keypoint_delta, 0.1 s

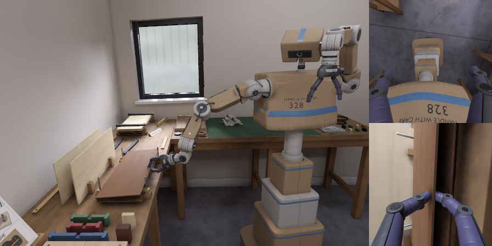R -226 618 1207, -86 41 31, 42 91 -2, 0, tips 0 -6 144, 0 9 146. L 618 222 1031, 0 100 0, -99 0 -12, 126, tips 0 75 146, 0 -74 147. Base. Camera 688, -1 29 96, 100 5 0

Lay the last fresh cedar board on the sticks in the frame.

R501506498499500499499500499t500511494i500480488 L500500500 B500500500
